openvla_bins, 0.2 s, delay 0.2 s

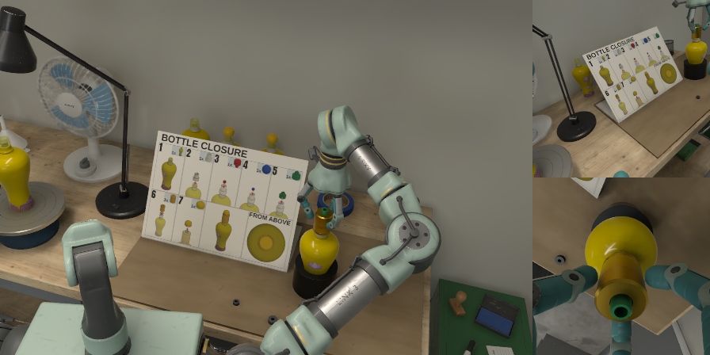R 134 87 1191, -6 80 59, 99 13 -8, 45, tips 0 -30 146, 26 15 146, -26 15 146. L -579 51 994, 78 -27 57, 62 20 -76, 142, tips 0 82 147, 71 -41 147, -71 -41 147. Base. Camera 1016, 6 -80 -59

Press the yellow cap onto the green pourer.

128 121 123 128 128 128 81 128 128 128 128 128 128 128 128 128 128 128 128 128 128 128 255 128 128 128 128 128 128 128 128 128 128 128 128
